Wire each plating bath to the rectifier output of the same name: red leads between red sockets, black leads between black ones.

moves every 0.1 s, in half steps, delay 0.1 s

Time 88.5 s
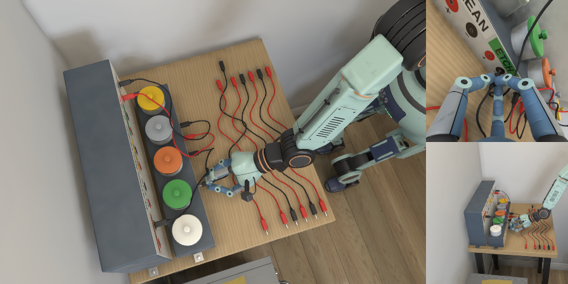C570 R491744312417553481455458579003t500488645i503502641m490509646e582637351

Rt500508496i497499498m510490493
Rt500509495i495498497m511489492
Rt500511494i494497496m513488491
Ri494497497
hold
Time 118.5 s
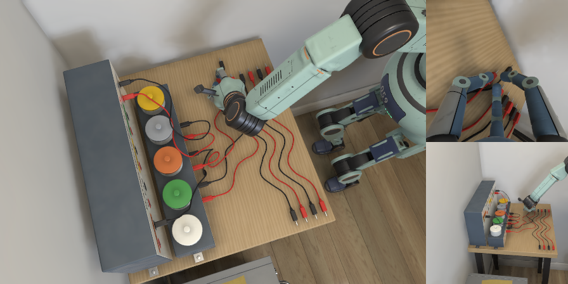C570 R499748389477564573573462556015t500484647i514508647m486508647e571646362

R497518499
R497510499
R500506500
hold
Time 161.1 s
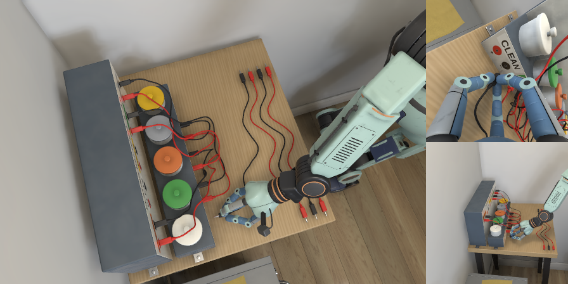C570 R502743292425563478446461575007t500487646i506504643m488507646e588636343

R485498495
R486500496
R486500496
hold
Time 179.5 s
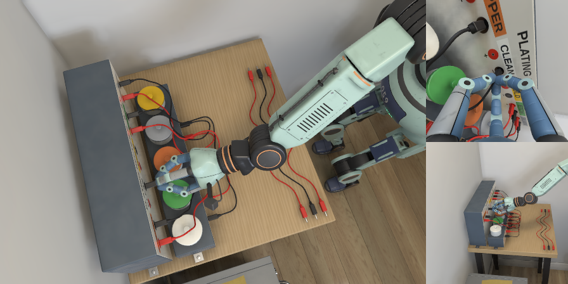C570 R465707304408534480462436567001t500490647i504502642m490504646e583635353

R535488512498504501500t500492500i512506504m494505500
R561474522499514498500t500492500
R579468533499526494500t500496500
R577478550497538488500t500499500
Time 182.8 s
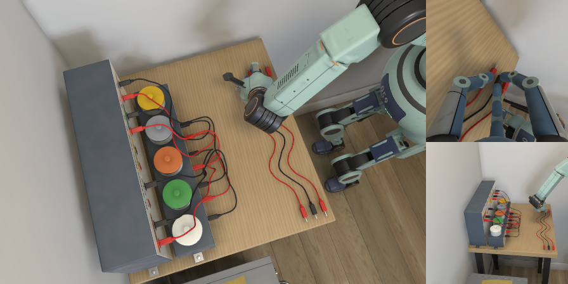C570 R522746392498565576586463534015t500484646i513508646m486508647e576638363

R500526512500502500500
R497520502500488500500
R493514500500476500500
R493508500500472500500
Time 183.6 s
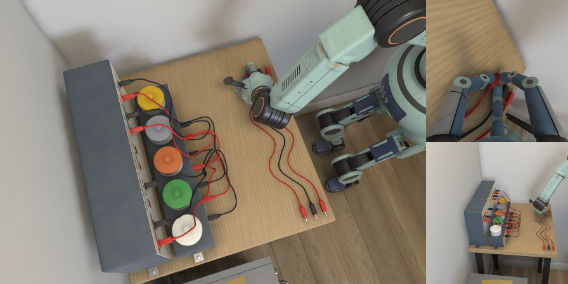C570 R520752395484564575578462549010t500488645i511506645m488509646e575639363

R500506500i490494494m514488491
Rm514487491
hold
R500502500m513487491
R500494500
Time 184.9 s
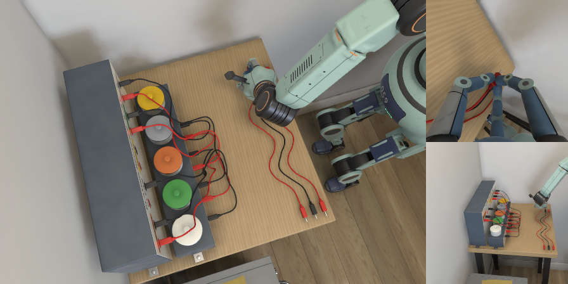C570 R521739392484565575578462549005t500487646i504503642m489508646e582631364

hold
hold
hold
R487492494500486500500
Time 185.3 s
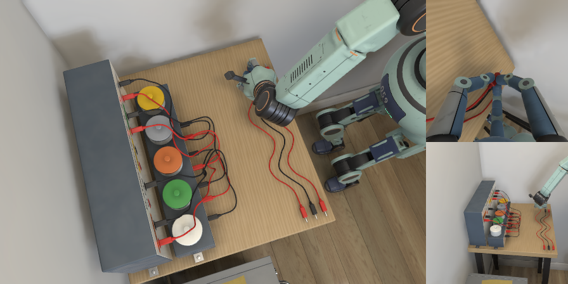C570 R521739392484565575578462549006t500487646i506503643m488507646e582631364

R475482484500470500500
R465472479500456500500
R459470477501450502500
R455470478501446502500
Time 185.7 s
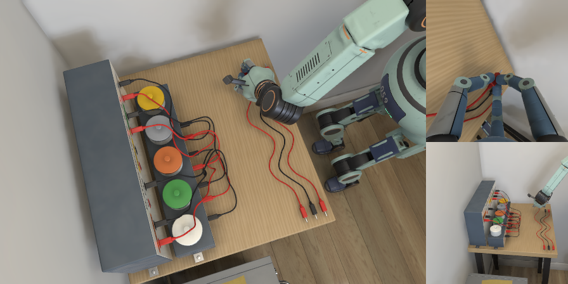C570 R515735389470565570567462564007t500487646i506503643m488507647e585628365

R454472476498446501500t500506497i500500499m506492496
R456476477498446501500
R459484477501446502500t500507497i498499499m507491495
R463492480501446502500t500508496i497498498m509490494
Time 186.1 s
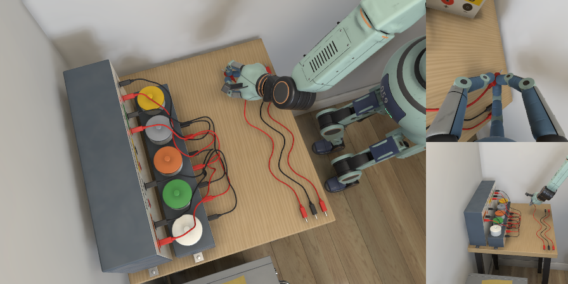C570 R505729383444564553537463585006t500487646i506503643m488507647e591621368

R463498480500446500500t500509495i495498497m510489492
R466506481500446500500t500510495i495497497m512488492
R467512482498446501500t500511494i495497497m513488491
R470520485498448501500
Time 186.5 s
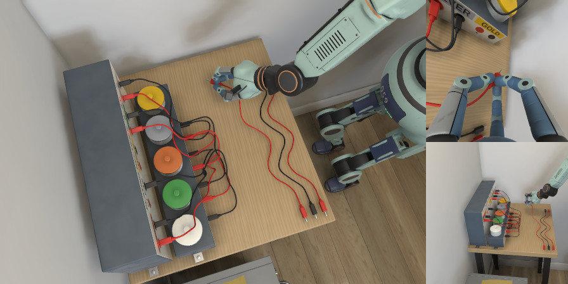C570 R496729378428563527501461592003t500487646i503501641m489507646e592619373

R472522484500450500500i497498498
R469524483500450500500
R468528484498450501500
R466532485498464501500
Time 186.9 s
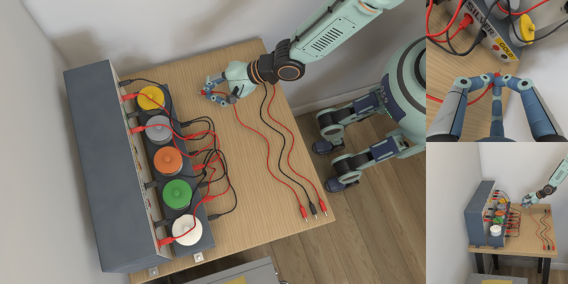C570 R490733373423563499467461586003t500487645i502501640m489507646e587622378

R461538485498478501500
R459538485t500508496i501500501m508490494
R461536488
R474522492i502500501
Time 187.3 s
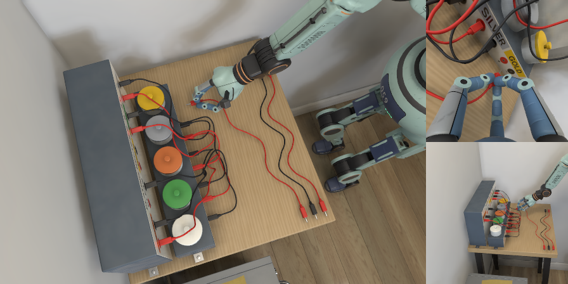C570 R482741370424563484451461578003t500487646i502501641m489507646e579630380

hold
hold
Rt500505498i504502502m504494497
Ri503502502
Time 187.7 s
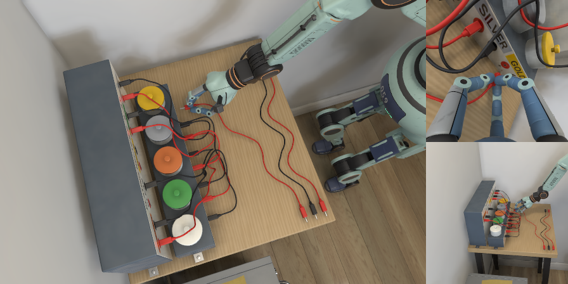C570 R479744369424563484451461578004t500487646i504501641m489507646e576633380

hold
hold
R492500498500496493500
R484498496503496489500
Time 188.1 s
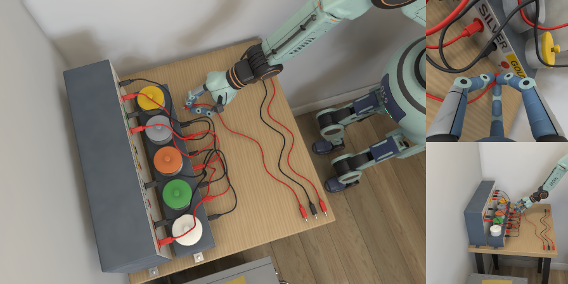C570 R479744369424563484452461578007t500487646i506503643m488507646e576633380

R483498498502498492500
R486500496
R486500496
R486498496
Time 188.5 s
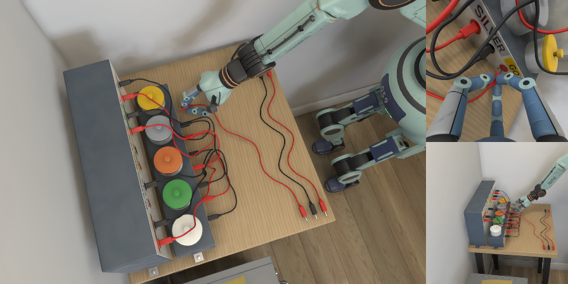C570 R475744368428567483448463577007t500487646i506503643m488507646e575634380

R492498498
Rt500507497i498500499m507493496
Rt500505498i500501500m506494497
R500500500
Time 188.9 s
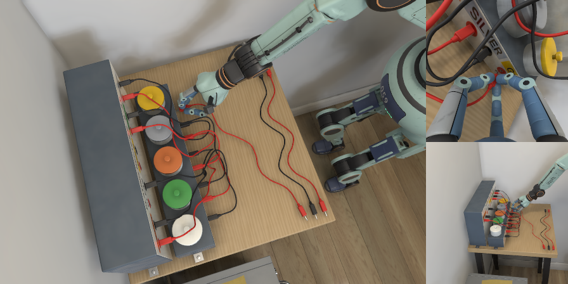C570 R474743367428567483448463577007t500487646i506503643m487507646e575635380

Rt500505497
hold
hold
hold
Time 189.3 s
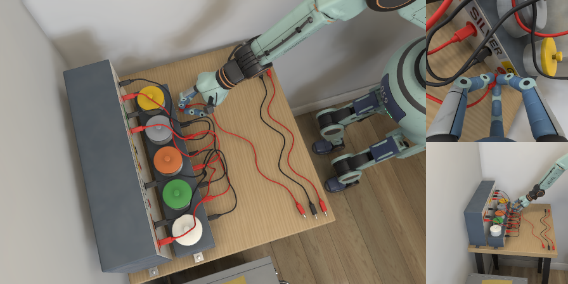C570 R474743367428567483448463577007t500487646i506504643m487507647e575635380

R505500501
R514500504500498504500
R514502504498498513500
R511502503494498522500
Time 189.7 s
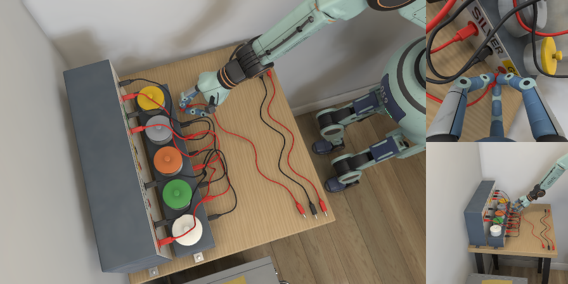C570 R475743368427566483448463577007t500487645i506504643m487507647e575635380

R511502503493498532500
R514502504491496537500
R512502505491496533500i499499499m507494496
R509502504494498526500t500506497i498498498m508493495
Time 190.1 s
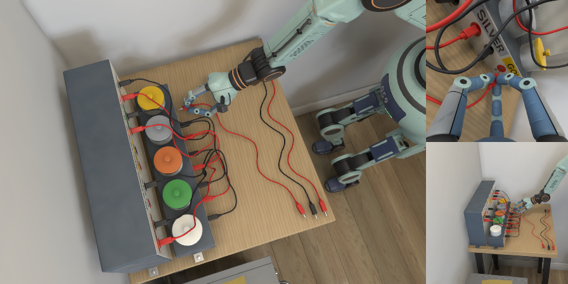C570 R477743368415549478455456578007t500487645i506504643m487507647e573637381

R505502501497498515500t500505498i500499500m506494496
Ri501500500
Ri501501501
hold
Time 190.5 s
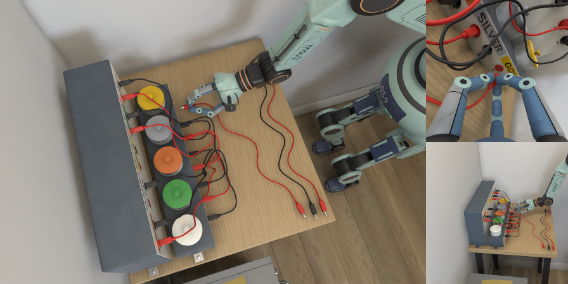C570 R478743369410537476459453578006t500487645i506503643m488507647e570641382

hold
R495500499502504487500
R491500496503508477500
R490498494505508476500i499500499
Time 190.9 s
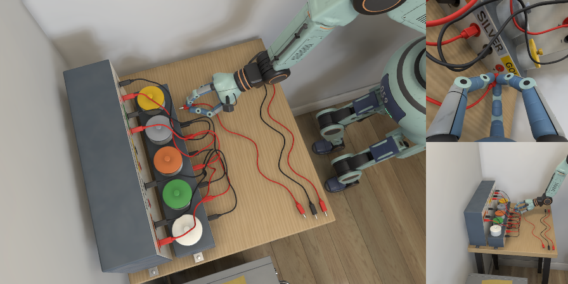C570 R478743368412543478458455579007t500487645i506504643m488507646e571640382

R491498496505508476500i500500499
R489498497503506485500i501500500
R488498495i501500501
R488500495501500497500
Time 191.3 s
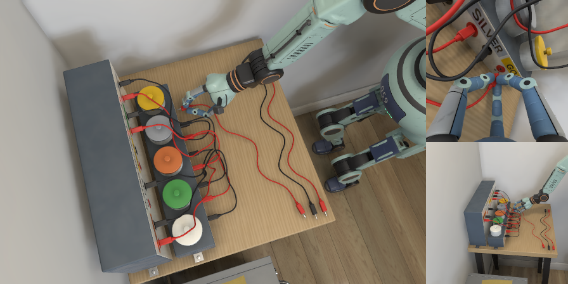C570 R476743368418554483456458580007t500487645i506503642m488507646e574636380

R489500497
R493500500
hold
Rt500506498i498499499m507493496
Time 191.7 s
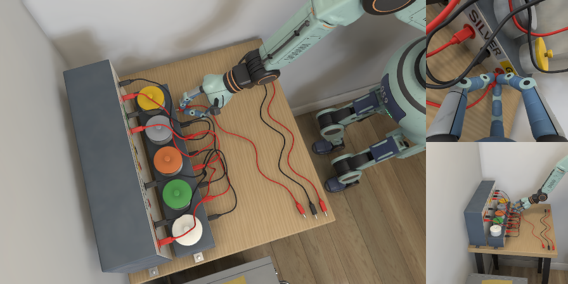C570 R474743367418555483456459580007t500487645i507504643m488507646e573637379

R497500499t500507497i496498498m508492495
Rt500508496i495497497m510491494
Rt500509495i495497496m512490492
Rt500510495i495497497m513489492
Rt500511495i496498497m513488491
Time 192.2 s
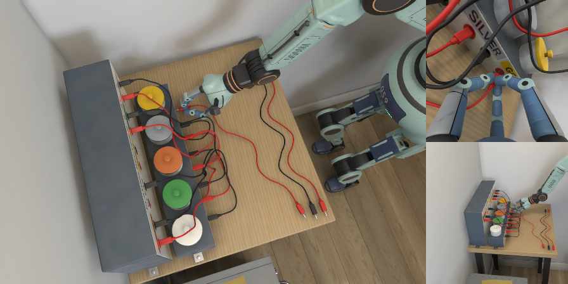C570 R474743367418555483456459580003t500488645i503501641m489508646e574637379

R496500500t500513493i493496496m516487489
R492502498500498500500t500517491i489494492m521484485
R487502498500496500500t500517490i489494491m521484484
R485502497
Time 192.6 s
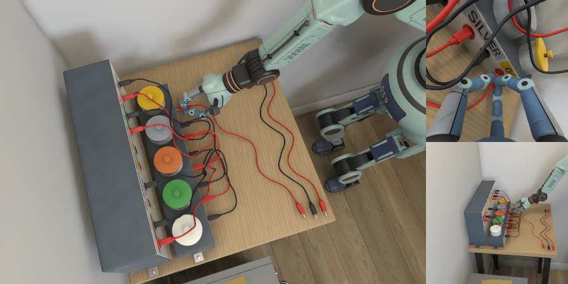C570 R474743367418555483455459579002t500488645i502501641m489508646e573637379

R486504496m521483484
R486504496
R484504496
R482504497i490494493
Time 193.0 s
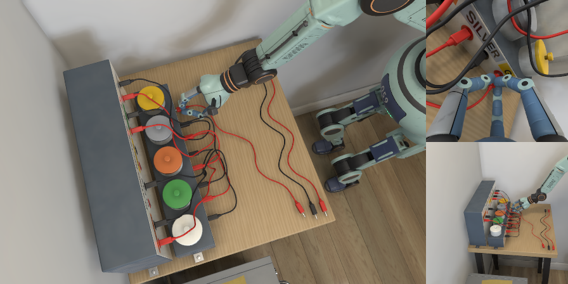C570 R472743367419555482454459579002t500489645i502501640m489508646e573638380

R484504496
Ri489494493m523486483
hold
hold
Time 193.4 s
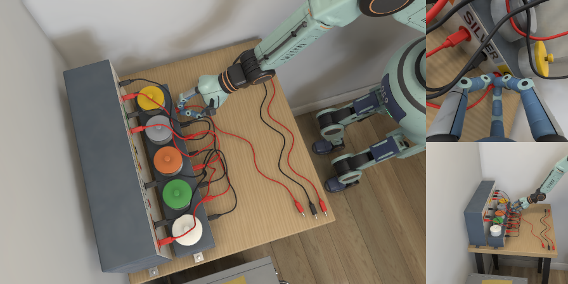C570 R471743366419556482454459579001t500489645i501501639m489508646e572639379

R492504498t500508496i495497497m512492493
R498502501t500499500i500499500m500499500
R515496505t500498500i502501500m498501500
R534486511500496500500t500498500i502502500m498501500
R561468518500490500500
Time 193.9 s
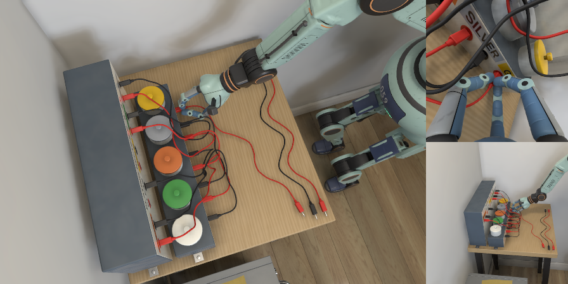C570 R473743367419555482454459579005t500486645i502501639m487509646e573637380

R577452518500480500500i503502501m498500500
R578448494501466497500t500498501i507504504
R571454463502454496500t500497501i509505505m498500500
R560462440502448496500t500497501i509505505
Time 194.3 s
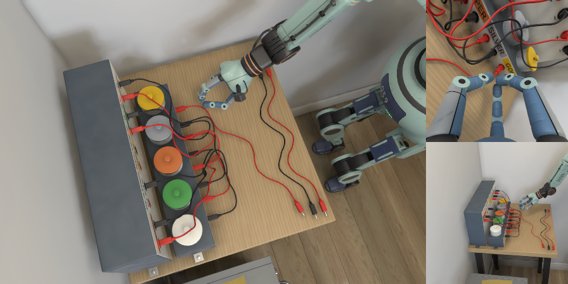C570 R489733367424556467440458568011t500485646i507504642m486509646e582626384

R551470429501446495500i507503503
R548474426501446495500i504502502
R546476427502446496500t500499500
R548482426503444498500i501501501m499500500
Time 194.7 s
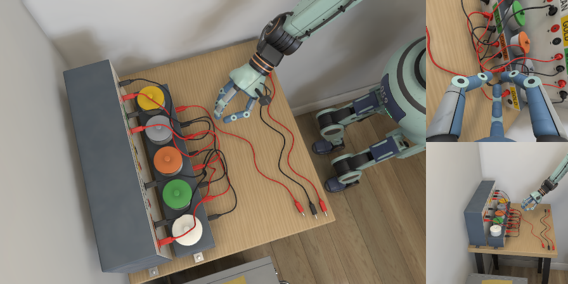C570 R501727352443559442418459539019t500482646i515508646m485509646e588621384

R551490429502444496500
R552496431502444496500t500505498i494497497m506496497
R556502433503444498500t500502500i498499500m502499500
R560510436502444499500t500506497i492495496m508496496
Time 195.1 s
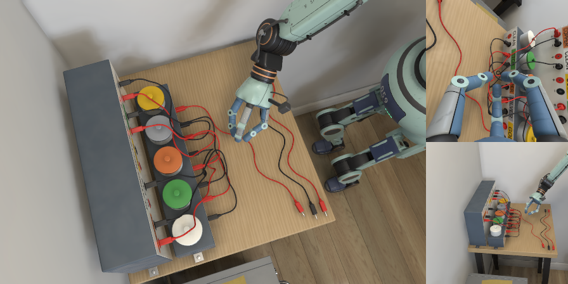C570 R513725336471562427408460502015t500484645i513508645m487507645e588621382

R562514439502446499500t500499502i502501502m499501502
R563520441502446499500t500505498i494496497m506496497
R566526441502446499500t500497502i503502502m496502502
R566528441502446499500t500498501i503502502m497502502
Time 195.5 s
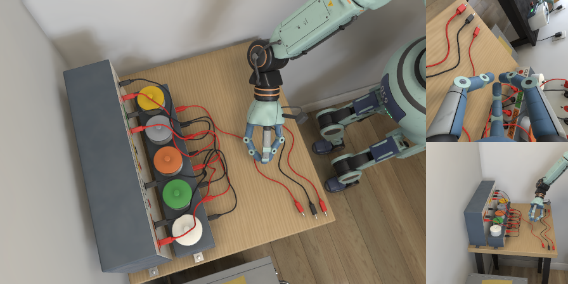C570 R527728323502563422415461465007t500487645i509505644m490505644e585624378

R566528441502446499500
R561532446502452499500
R552536454500460500500
R532542468500476500500
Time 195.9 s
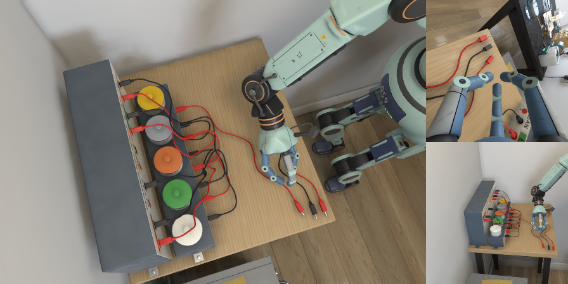C570 R542735311531564430433462436015t500484646i513508647m487508647e580631370

R515546482500490500500
R506532494
hold
hold
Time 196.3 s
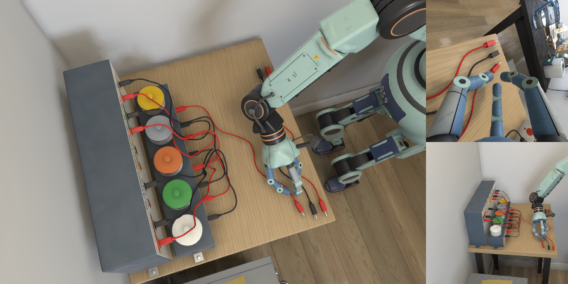C570 R545743308536564432439462431015t500484647i513508647m486508647e576636366

hold
hold
R507508484500502500500
R516516468501504502500
R521520460501506502500
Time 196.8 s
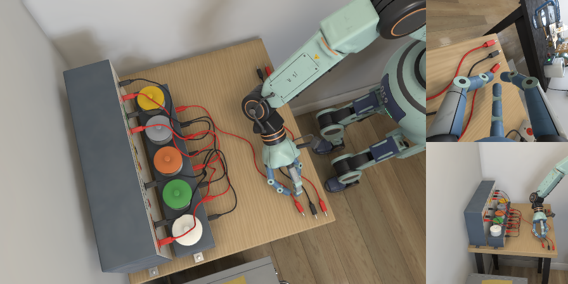C570 R546743306535564432438461431015t500484647i513508647m486508647e576637366

R518518464500506500500
R512522477
R505526488
R500526496
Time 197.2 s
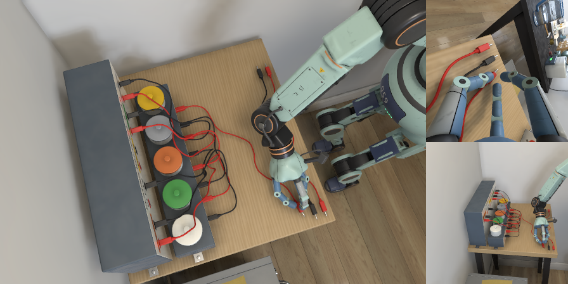C570 R550748299533564431436462433015t500484647i513508647m486508647e577638361

R500520500t500501500i499499500m501499500
R501510502t500505498i494496497m506496497
R500508500t500508496i488493493m512492493
Rt500510495i484491490m516489490
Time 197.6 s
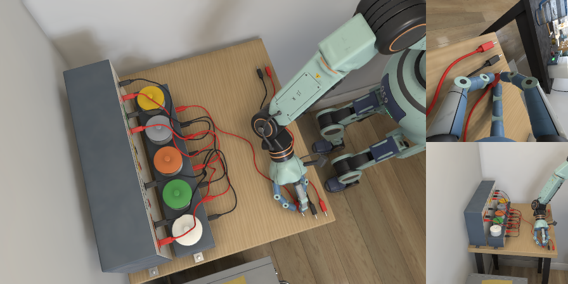C570 R550751299533564431436461433012t500487645i512507646m488509647e575640361

R499506498i489494493
Ri492496495m514488490
R500504500m513488491
R500494500i493496496
R498482501
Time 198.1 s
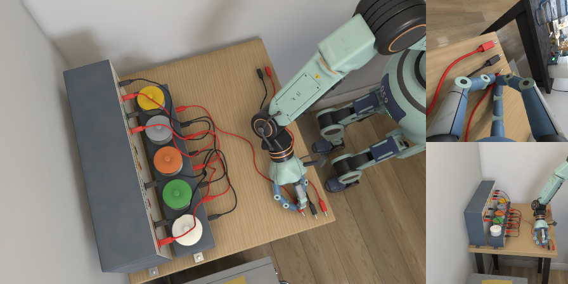C570 R550752299533564431436461434004t500488645i505503642m490509646e575641361

R498466504t500507497i497499499m510489493
R496454509t500506497i500501501m508490494
R494452513
R494454513m508490494
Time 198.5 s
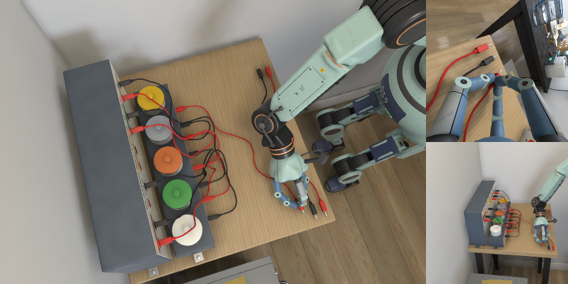C570 R549745300533564431436461434004t500487645i503502641m489508646e578636362

R497472506m508489494
R499490503
hold
hold
